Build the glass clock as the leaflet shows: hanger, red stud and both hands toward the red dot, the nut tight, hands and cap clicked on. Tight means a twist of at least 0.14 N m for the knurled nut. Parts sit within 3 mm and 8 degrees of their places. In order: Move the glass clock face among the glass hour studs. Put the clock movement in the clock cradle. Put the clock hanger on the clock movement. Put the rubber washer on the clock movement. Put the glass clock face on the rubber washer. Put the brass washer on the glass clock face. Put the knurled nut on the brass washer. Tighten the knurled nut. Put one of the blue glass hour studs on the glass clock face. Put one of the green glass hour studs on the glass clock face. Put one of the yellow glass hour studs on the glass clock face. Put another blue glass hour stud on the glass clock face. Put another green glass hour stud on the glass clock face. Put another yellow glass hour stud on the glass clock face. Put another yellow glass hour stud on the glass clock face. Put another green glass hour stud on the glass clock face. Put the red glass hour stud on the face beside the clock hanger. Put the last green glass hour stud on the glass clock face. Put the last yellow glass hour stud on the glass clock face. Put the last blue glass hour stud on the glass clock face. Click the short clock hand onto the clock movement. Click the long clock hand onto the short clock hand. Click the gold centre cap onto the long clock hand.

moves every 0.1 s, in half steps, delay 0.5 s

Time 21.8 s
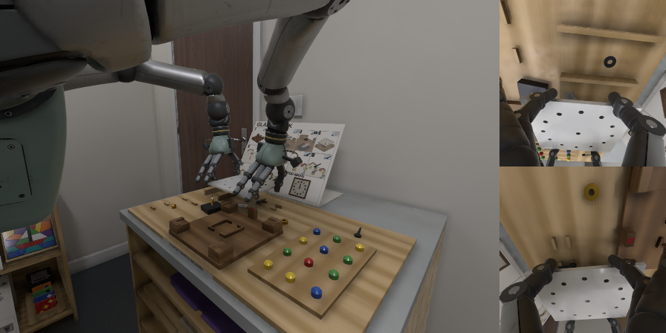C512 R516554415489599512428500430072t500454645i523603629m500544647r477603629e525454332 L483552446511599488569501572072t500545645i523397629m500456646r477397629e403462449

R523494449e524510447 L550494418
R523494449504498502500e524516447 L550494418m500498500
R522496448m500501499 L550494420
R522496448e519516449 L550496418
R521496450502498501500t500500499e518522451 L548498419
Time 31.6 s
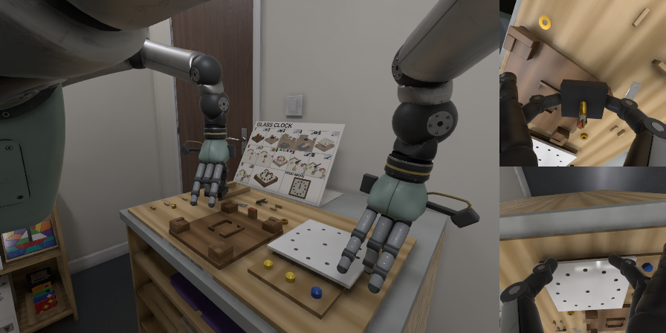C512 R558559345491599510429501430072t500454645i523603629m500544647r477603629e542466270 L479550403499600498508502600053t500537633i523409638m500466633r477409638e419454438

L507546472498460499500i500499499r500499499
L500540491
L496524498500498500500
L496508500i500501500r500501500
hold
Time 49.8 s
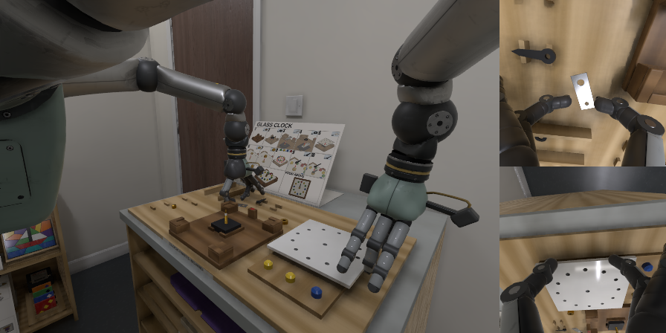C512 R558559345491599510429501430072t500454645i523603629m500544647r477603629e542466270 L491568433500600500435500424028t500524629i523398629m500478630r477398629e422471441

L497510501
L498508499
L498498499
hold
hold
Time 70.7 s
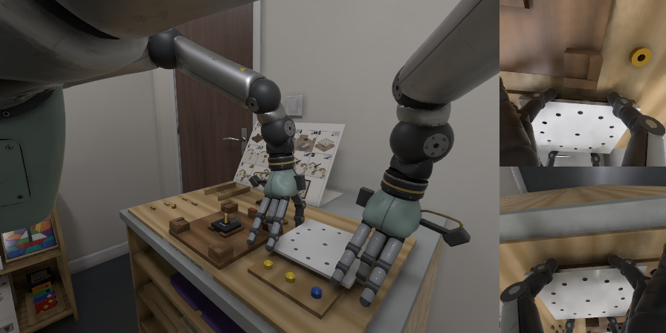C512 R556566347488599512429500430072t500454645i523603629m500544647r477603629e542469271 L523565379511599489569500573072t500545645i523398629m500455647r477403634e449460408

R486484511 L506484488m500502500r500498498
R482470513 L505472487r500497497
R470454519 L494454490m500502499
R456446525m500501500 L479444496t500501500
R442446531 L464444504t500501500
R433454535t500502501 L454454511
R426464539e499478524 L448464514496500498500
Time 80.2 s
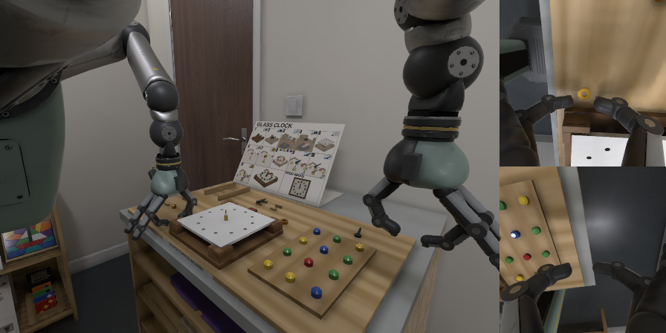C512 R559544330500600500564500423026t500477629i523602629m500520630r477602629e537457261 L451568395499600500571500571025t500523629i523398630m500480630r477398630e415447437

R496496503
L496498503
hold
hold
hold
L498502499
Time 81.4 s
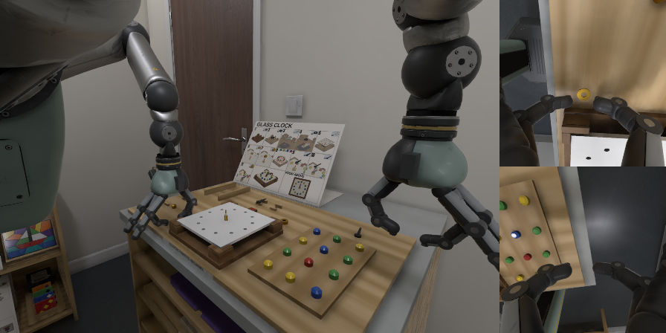C512 R559543330500600500564500423026t500477629i523602629m500520630r477602629e537457261 L451568395499600500571500571025t500522629i523398629m500480630r477398629e415448438

L496508498
L496498498
Lm500500501
hold
hold
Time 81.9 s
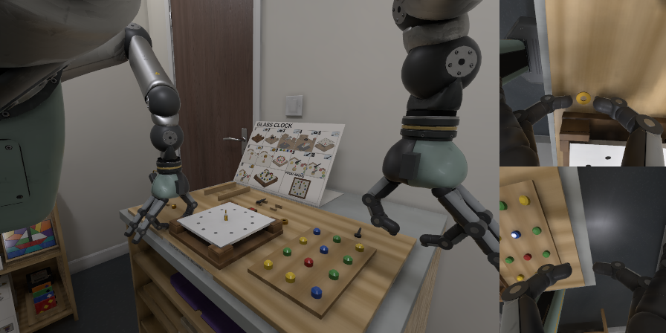C512 R559543330500600500564500423026t500477629i523602629m500520630r477602629e537457261 L451571395500600501571500571025t500522629i523398629m500480630r477398629e416450438

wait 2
Lt500498500m500502500
Lt500495500m500505500
hold
L498502499t500496500m500505500
Lt500497500m500505500
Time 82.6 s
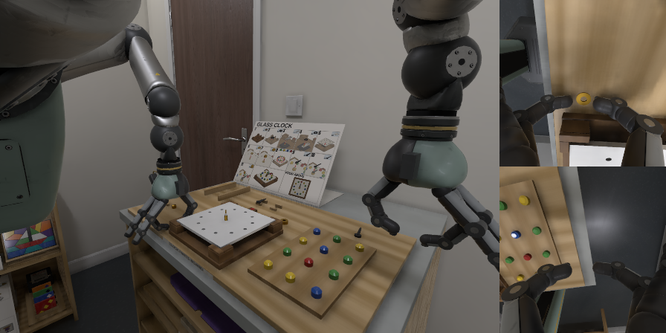C512 R559543330500600500564500423026t500477629i523602629m500520630r477602629e537457261 L451571395500600501571500571025t500522629i523398629m500480631r477398629e416450438

Lm500505500
Lt500497500m500505500
Lt500501500m500501500
Lt500499499i500503503m500504498r500503503
L497502501t500498498i500506505m500505497r500506505
L497500501t500497498i500506505m500506497r500506505
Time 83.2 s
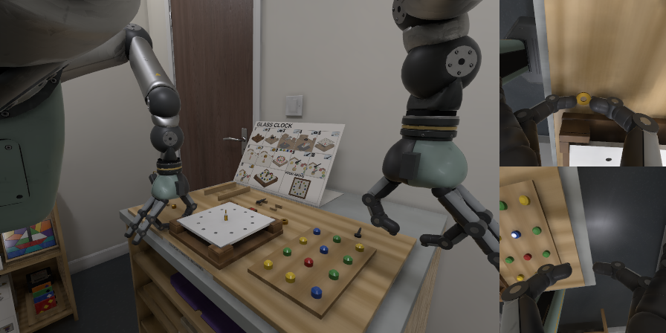C512 R559543330500600500564500423026t500477629i523602629m500520630r477602629e537457261 L451571395500600501571500571013t500517629i523398629m500486630r477398629e416450438

Lt500497499i500506505r500506505
Li500506505r500506505
Li500507505r500507505
Li500507504r500506504
L498494499
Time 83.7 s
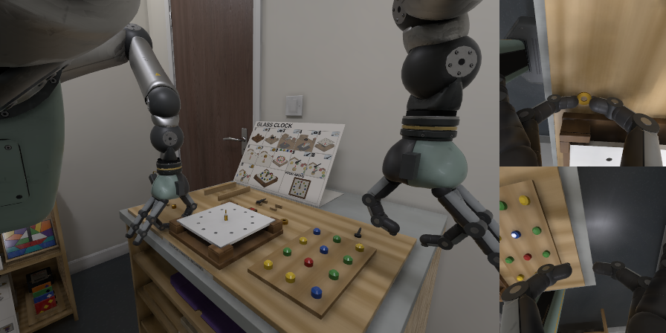C512 R559543330500600500564500423026t500477629i523602629m500520630r477602629e537457261 L451571395500600500571500571012t500517628i523402633m500487630r477402633e416450438

L498474499i500505503r500504503
L508452497i500506503m500505498r500504502
L530426493
L557414484t500496498r500501500
L584426475i500501501r500503501e532458451
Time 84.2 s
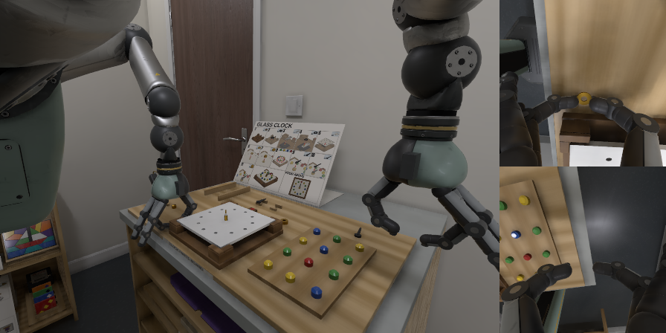C512 R559543330500600500564500423026t500477629i523602629m500520630r477602629e537457261 L451570395500600501571500571012t500518629i523412640m500488630r477410639e416449438

L605450470
L615474468
L600496470
L569516479502500501500
L532522489
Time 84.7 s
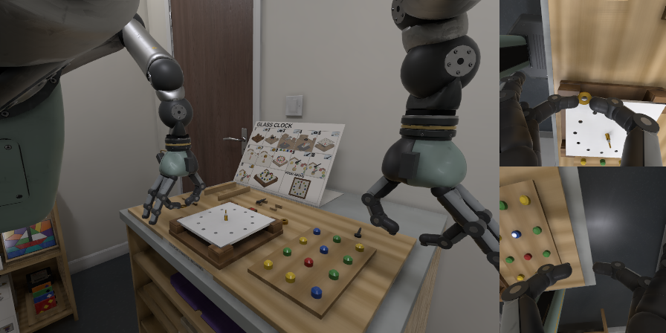C512 R559543330500600500564500423026t500477629i523602629m500520630r477602629e537457261 L463553392500600501570500571012t500517629i523417643m500488631r477415642e416438431

L508514497
hold
L497500501
hold
L498500499t500497499m500504498
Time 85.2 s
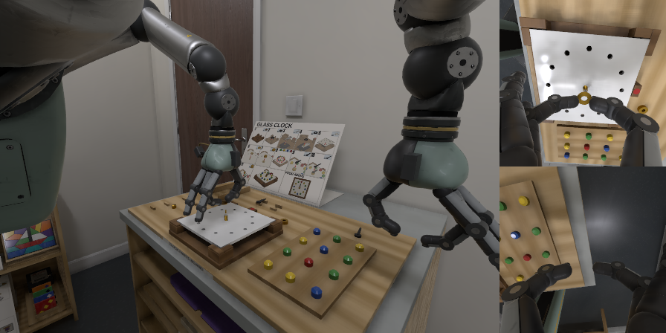C512 R559544330500600500564500423026t500477629i523602629m500520630r477602629e537457261 L486552385498600501570501571012t500517629i523418643m500487631r477417643e432442420

L496502498t500498499i500498499r500498499
L494506499499500497500i500495497m500503499r500496498
L494510499i500494496r500494497
L496510500i500493496m500502499r500493496
L498510499t500499499i500494496r500494496
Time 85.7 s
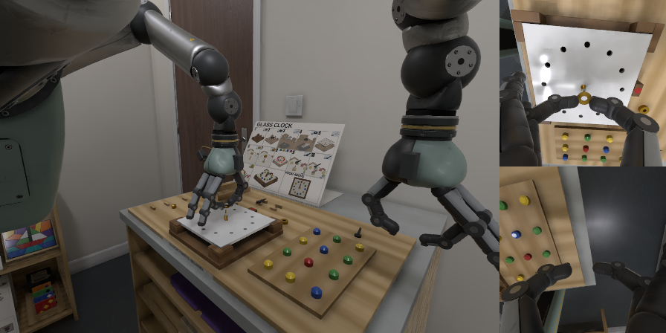C512 R559543330500600500564500423026t500477629i523602629m500520630r477602629e537457261 L486553385499600501570500571012t500517629i523418643m500487631r477417643e432442420

L498510499i500495497r500495497
L497510501i500496497r500496497e508504493
L497510501i500496498r500496498
L497508501i500497498r500497498
L496510500
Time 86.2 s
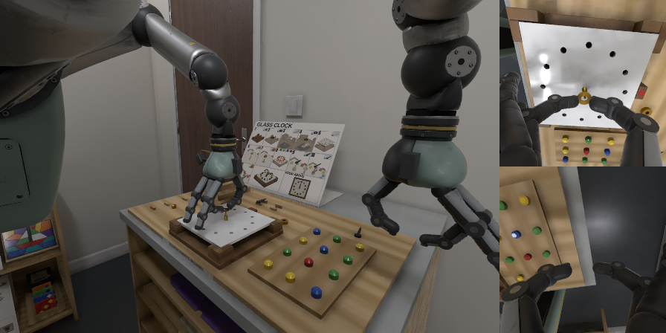C512 R559543330500600500564500423026t500477629i523602629m500520630r477602629e537457261 L486555385500600501570500571012t500517629i523410638m500487631r477410638e432444421

L497510501i500497498r500497498
L498510499
L498510499
L496510500
L496506500
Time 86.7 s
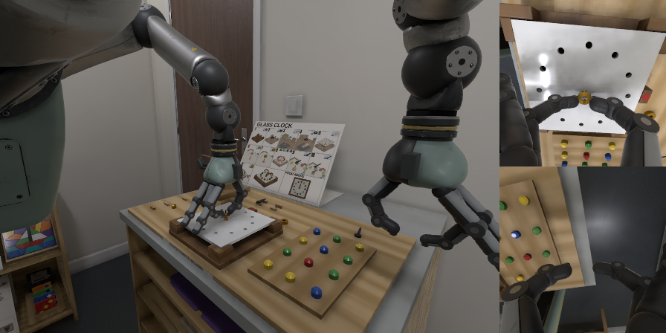C512 R559543330500600500564500423026t500477629i523602629m500520630r477602629e537457261 L486558385500600501570500571012t500518629i523406636m500488631r477406636e434445420

hold
L497498501
hold
hold
hold
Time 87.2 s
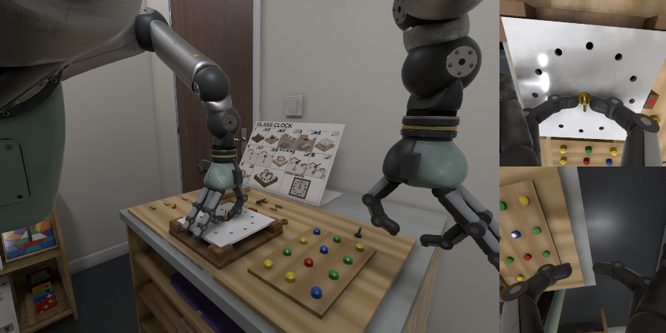C512 R559543330500600500564500423026t500477629i523602629m500520630r477602629e537457261 L486561385500600501570500571012t500518629i523403634m500488631r477403634e435447420

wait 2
R489502517 Lt500499500m500501500
R478510538500496500500 L498498499t500499500i500499500m500501500r500499500
R464516567500490500500 Lt500501500m500499500
R455520589500484500500 L497494501
R448522604500476500500 L496474503t500502500i500501501m500498500r500501501
R446522607501468498500e504488607 L492454507500504500500t500504500i500498498m500494500r500498498
R448520604503464499500e496488606 L472440533500520500500t500504500i500496497m500493500r500496497
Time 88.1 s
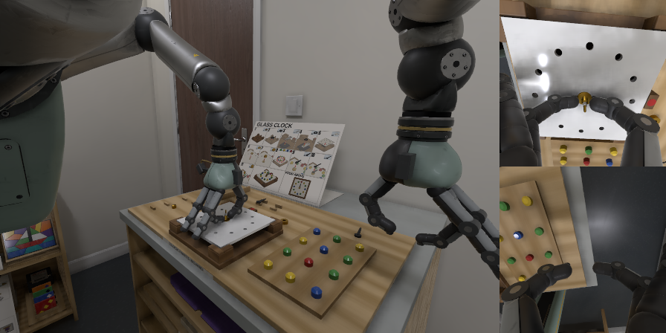C512 R557545334500600500564500424026t500477629i523602629m500520630r477602629e538456265 L486561385500600501570500571012t500518629i523403634m500487631r477403634e435447420

R446518603502462501500e491494607 L451436561500538500500i500495496r500495496
R447518601502460501500e487504605 L439450581500548500500t500501500
R448522604503456499500 L432464591499554502500
R450524598501456498500 L432476591499554502500i500499499r500499499
R452528595500454500500 L433482592500554500500e411498547
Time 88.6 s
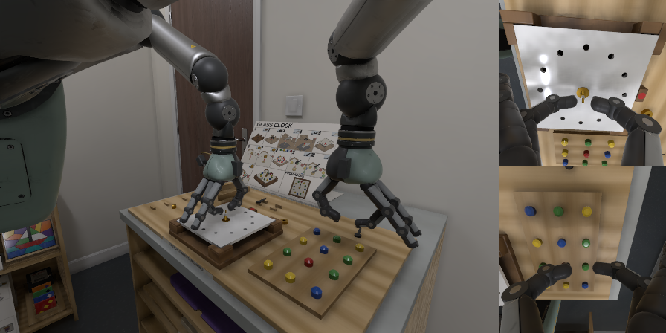C512 R544551361500600500581500442026t500477629i523602629m500520630r477602629e539453291 L484553388500600501575500566021t500521629i523402633m500483631r477402633e429441422

R455536589502456501500 L431484593500556500500e407522560
R458542579502460501500 L430488594500556500500e405542564
R471542553503472499500 L430490594500556500500e406548558
R485538526503486499500 L429492596502558501500e410538540
R497522505 L431494593503556499500e418528526
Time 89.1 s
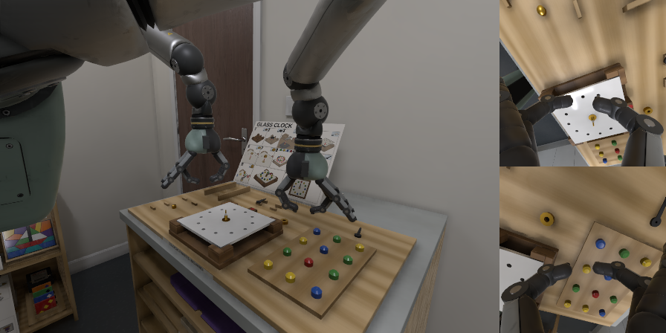C512 R529559390500600500599500483026t500477629i523602629m500520630r477602629e533455320 L465543414500600500598500518025t500522629i523398630m500480631r477398630e405433433

L435496588503556499500e425530520
R501498494500500500500 L434498590502556501500e433526513
L437500585502552501500
L450504569502540501500
L468506542502526501500
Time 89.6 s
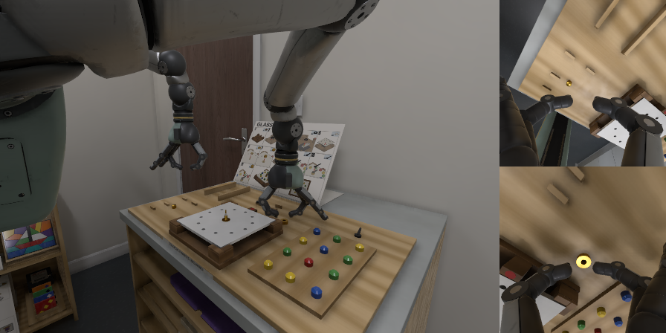C512 R524568401500600500600500501026t500477629i523602629m500520630r477602629e527461333 L445541441500600499594499466025t500522629i523399630m500480631r477399630e378443446

L486502520502514501500
hold
hold
hold
hold
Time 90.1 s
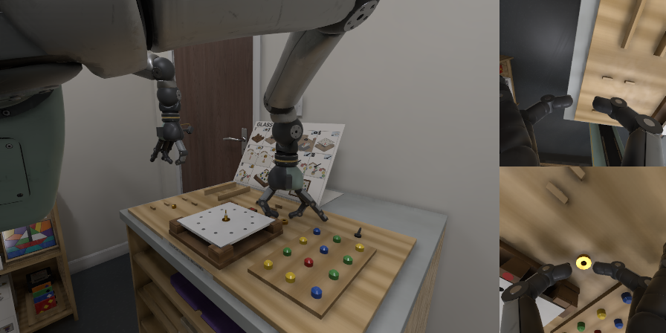C512 R524568401500600500600500501026t500477629i523602629m500520630r477602629e527461333 L433542458500600499577499436025t500522629i523399630m500480631r477399630e363448448

hold
L500498496
R503500495 L501496494
hold
L502498496
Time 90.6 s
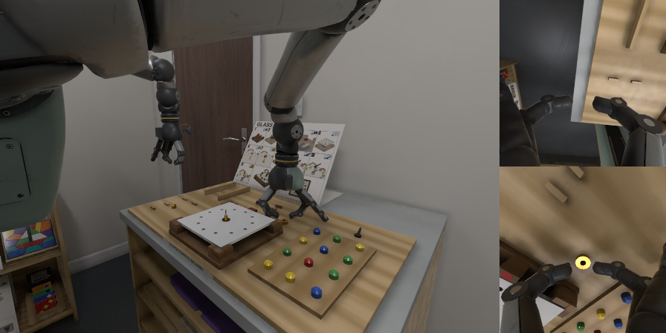C512 R524568401500600500600500501026t500477629i523602629m500520630r477602629e527461333 L432542459500600499575500434025t500522629i523399630m500480631r477399630e362448448

R499498497
hold
R499502497501500498500
R501510498
R502514496499498497500
R502510496
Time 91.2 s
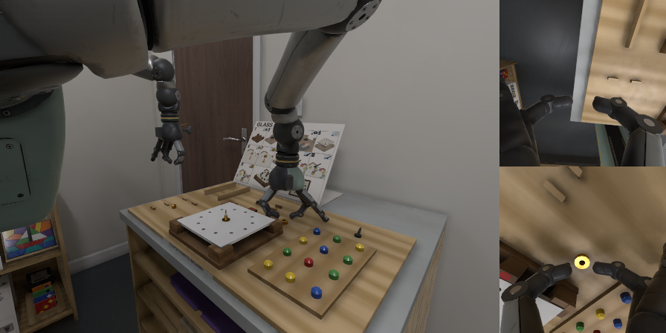C512 R525568400500600500600500501026t500477629i523602629m500520630r477602629e528461333 L433542458500600499575500434025t500522629i523399630m500480631r477399630e363448448

R499504497501500498500
hold
hold
Rt500502500m500499500
Rt500506500m500495500
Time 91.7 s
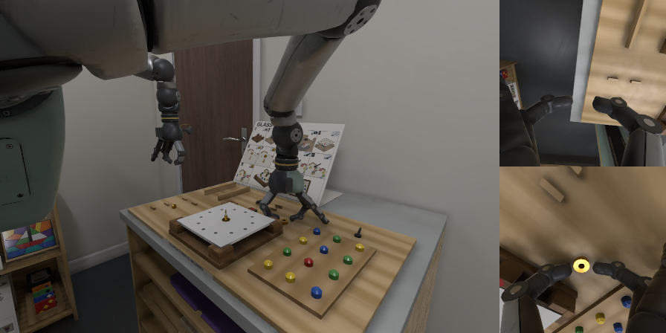C512 R525570400502600500600498501026t500477629i523602629m500520630r477602629e527462334 L433542459500600499575500434025t500522629i523399630m500480631r477399630e363448448

hold
Rm500495500
Rt500503500m500495500
Rt500499499m500498499
Rt500501498i500495504m500495497r500495504
Ri500494505m500496497r500494505
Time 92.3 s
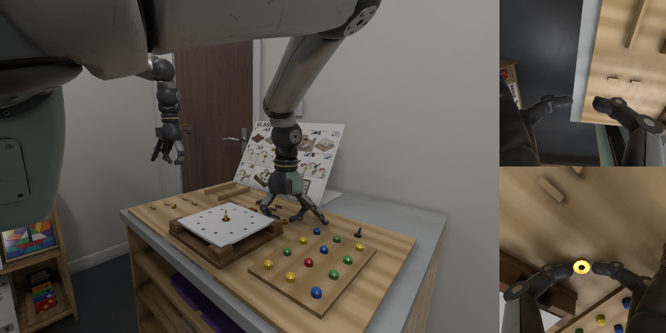C512 R525571400502600500600498501019t500481629i523602629m500517630r477602629e527462334 L433542459500600499575500434025t500522629i523399630m500480631r477399630e363448448

Rt500504498i500494505m500495498r500494505
Ri500494505r500494505
Ri500493505r500493505
Rt500503499i500493505r500493505
Ri500493504r500493504
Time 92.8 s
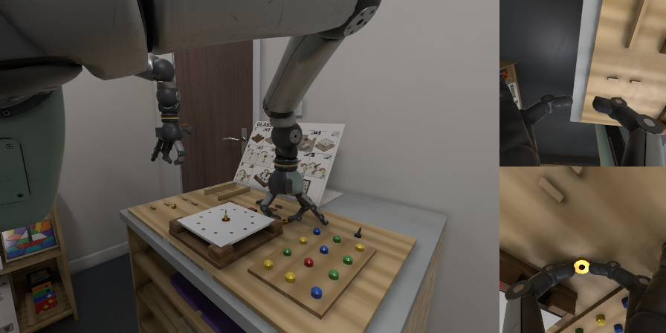C512 R525571400502600500600498501016t500481629i523599632m500515630r477599632e527462334 L433542459500600499575500434025t500522629i523399630m500480631r477399630e363448448

R499498497i500493504r500493504 Lt500498500m500502500
R497480496i500493504r500493504 L499496497t500499499i500499499m500502499
R490456493499496502500m500496499 Lt500498499i500501501m500504498r500501501
R465432485502482501500i500498501r500498501 Lt500498500i500499499m500502500r500499499
R432420475502468501500i500501500m500497499r500501500 Lt500499500m500502500r500499499
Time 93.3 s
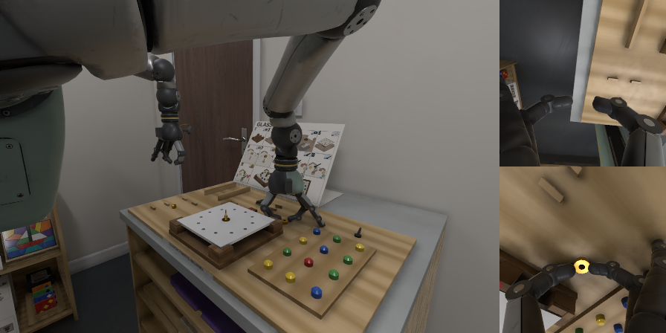C512 R525570400503600500600497501015t500482629i523592638m500515630r477592638e527462334 L433542458500600499575500434025t500522629i523399630m500480631r477399630e363448448

R407430462500456500500i500502499r500502499 Lt500500501i500498498m500500501r500498498
R392452457497450501500i500503499r500503499
R389474457497448501500i500502499r500502499 Lt500498499i500500499m500503499r500500499
R391488458499448502500 L501498498t500499500i500498498m500501500r500498498
R416502467499460502500t500502499i500501499r500501499 Lt500499500i500496496r500496496
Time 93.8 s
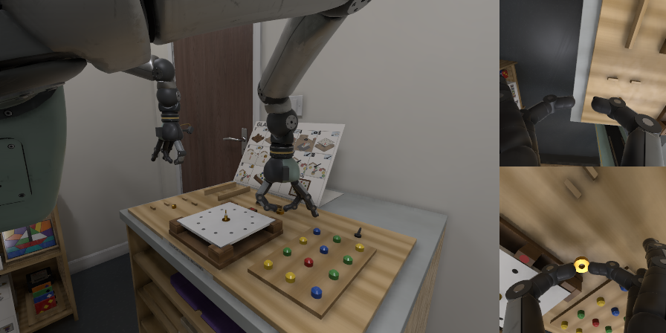C512 R517558398502600501599498514015t500482629i523586641m500514631r477586641e527453329 L433542459500600499575500434019t500520629i523399631m500483630r477399631e362448448

R448512478499476502500 Li500497498r500497498
R474512489499488502500 Lm500499500
Ri500501499r500501499 Li500497497r500497497
Lr500498498
hold
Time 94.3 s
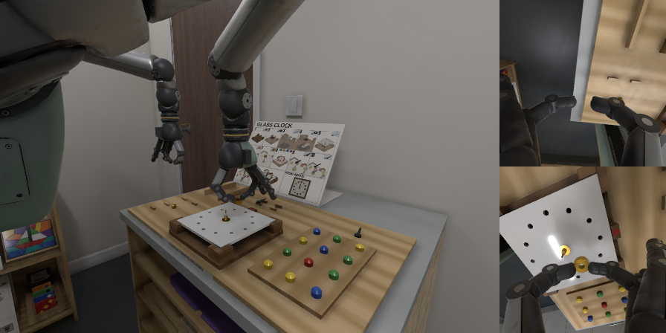C512 R490551387502600501583498555015t500482629i523589640m500514631r477589640e523445329 L432542458500600499575500434017t500519629i523401632m500484630r477401632e363448448

hold
R502502496
R502506496
R502510496e498502504
R500510496
R500510496
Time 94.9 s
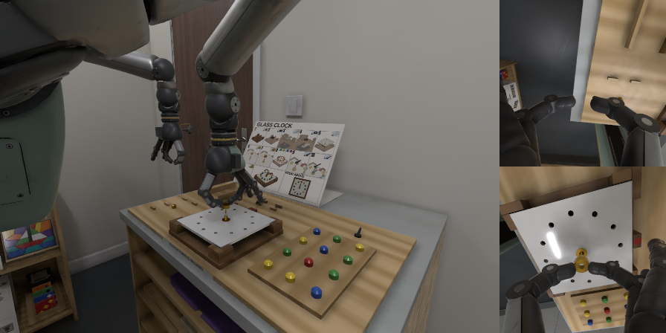C512 R486553386501600500580499559015t500482629i523590638m500514631r477590638e522445331 L433542458500600499575500434018t500519629i523398629m500483630r477398629e363448448

R500510496
R499510497
R501510498
R501510498
R499510497
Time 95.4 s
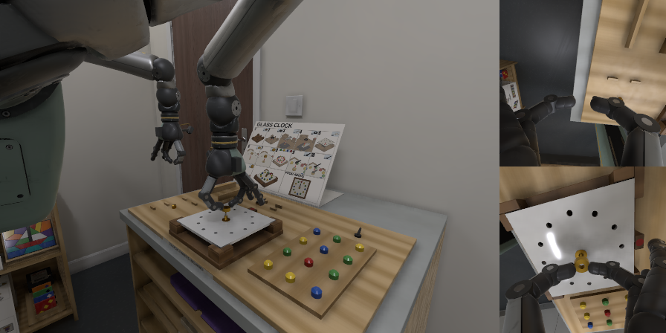C512 R487555386501600500580499559015t500482629i523590638m500514631r477590638e522446331 L433542458500600499575500434018t500519629i523397629m500483630r477398629e363448447

R497510496
R499510497
hold
R499498497
hold
